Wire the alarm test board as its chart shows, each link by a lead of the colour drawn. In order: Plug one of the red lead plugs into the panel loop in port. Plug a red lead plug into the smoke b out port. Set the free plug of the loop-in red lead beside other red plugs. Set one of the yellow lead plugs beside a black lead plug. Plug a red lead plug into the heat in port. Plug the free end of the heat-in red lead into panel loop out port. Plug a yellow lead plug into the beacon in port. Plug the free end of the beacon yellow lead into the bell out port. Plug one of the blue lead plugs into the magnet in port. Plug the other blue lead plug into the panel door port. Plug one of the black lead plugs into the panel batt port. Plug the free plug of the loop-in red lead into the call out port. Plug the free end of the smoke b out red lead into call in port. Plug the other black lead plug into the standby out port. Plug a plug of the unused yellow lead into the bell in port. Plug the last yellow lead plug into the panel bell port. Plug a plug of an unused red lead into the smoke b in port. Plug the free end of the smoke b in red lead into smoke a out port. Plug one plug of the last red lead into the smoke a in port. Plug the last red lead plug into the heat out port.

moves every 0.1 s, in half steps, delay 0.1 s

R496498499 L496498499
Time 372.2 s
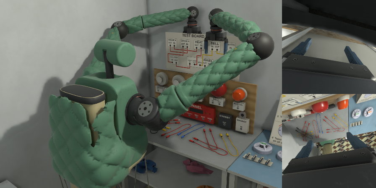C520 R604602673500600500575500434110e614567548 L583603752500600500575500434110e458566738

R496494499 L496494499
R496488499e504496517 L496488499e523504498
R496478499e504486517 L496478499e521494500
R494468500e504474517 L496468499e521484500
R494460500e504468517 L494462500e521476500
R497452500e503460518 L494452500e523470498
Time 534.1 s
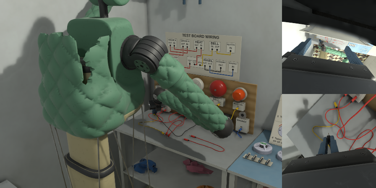C520 R517707709487582556598500521011e589672571 L583534752500600500575500434110e458497738

R603494424500538500500
R603496427501538498500
R607498428500538497500
R611504434498538499500e516480419
R614508442500540500500e515478429
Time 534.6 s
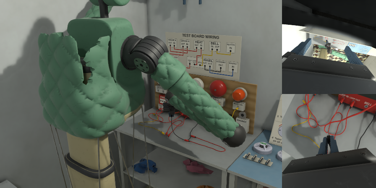C520 R542706692505581558600500491011e593670549 L583534752500600500575500434110e458497738

R618516450501540498500e510480438
R616520459501538498500
R621522468498538499500
R621524477498538499500
R624522495500540500500
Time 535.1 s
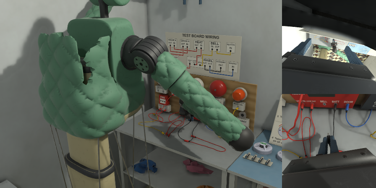C520 R573712681524582553591501458011e596665532 L584534752499600500575500434110e458498738

R621524508501538498500e502504520
R619526514501532498500e505502528
R617528510500524497500e508498525
R613530496500516500500e511490512
R606532482e516482500
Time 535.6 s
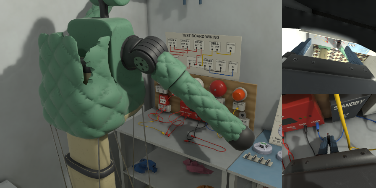C520 R604719683538581544576500435011e596664533 L584534752499600500575500434110e458498738

R582524480
R553514487
R525506492
R508502496
R500500500
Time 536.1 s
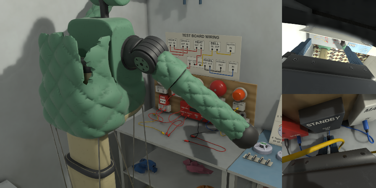C520 R621725680538581544575501434011e599661530 L583534752500600500575500434110e457497738

R497498500
hold
hold
hold
hold
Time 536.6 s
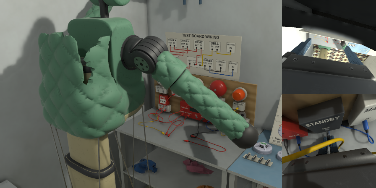C520 R621725680538581544575501434011e599661530 L584534752499600500575500434110e457497738

hold
R497496500
R496496502
R495496503
R496496502
hold
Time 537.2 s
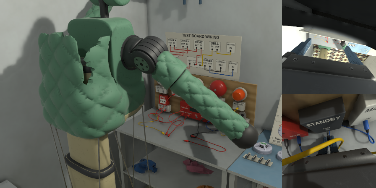C520 R620725680538581544575501434011e599661531 L583534752500600500575500434110e457497738

hold
hold
R502496504497500500500
R505494507496500502500
R509494511
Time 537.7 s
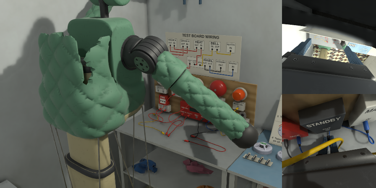C520 R621725681538582543575500434011e600661532 L583534752500600500575500434110e457497738

R511496512
R508496512
R507496511
R511496515
R514496517
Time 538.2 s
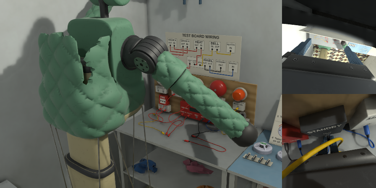C520 R623725683537583542575500434011e600661534 L583534751500600500575500434110e457497738

R513496516
hold
R503496505
R500496503
hold
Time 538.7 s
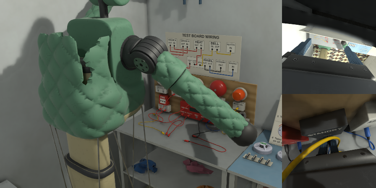C520 R624725684537583542575500434011e600661536 L583534752499600500575500434110e458498738

hold
hold
R497496500
R494496498
hold
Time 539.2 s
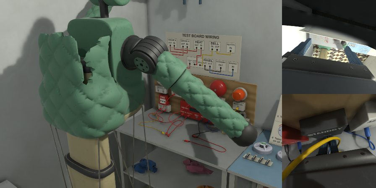C520 R624725684538582542575500434011e600661535 L583534752499600500575500434110e457497738

hold
hold
R494494498498500499513
hold
hold
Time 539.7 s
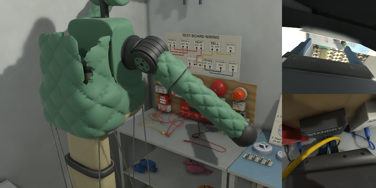C520 R624725684538582542575499433015e600661535 L583534752500600500575500434110e457497738

hold
R495494496
R488478490
R477454478e513482487
R465422468500494500500
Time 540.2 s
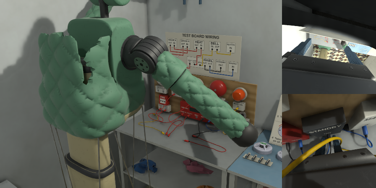C520 R622722682538582542575499434024e600661534 L584534752499600500575500434110e457497738

R454396461500488500500
R448384462500480500500
R445382469500474500500
R432388487500470500500e533450486
R417402509499470502500
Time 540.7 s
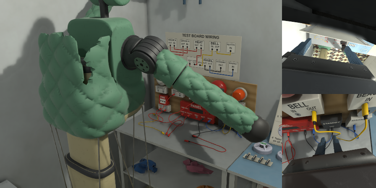C520 R611696673532582548584499446024e606649522 L583534751500600500575500434110e457497738

R401424537499472502500
R393450559500474500500
R386470577500476500500
R391482580500480500500e491540604
R389492582500482500500
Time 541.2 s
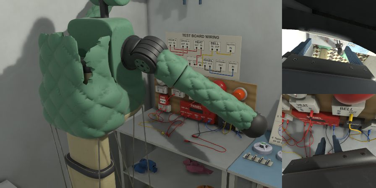C520 R583682688519582553595499468024e608652539 L583534752499600500575500434110e457498738

R395494582500482500500
R396496580500484500500
R395496582502484501500
R394498583500484500500e467530614
R397498583500484500500e467520614
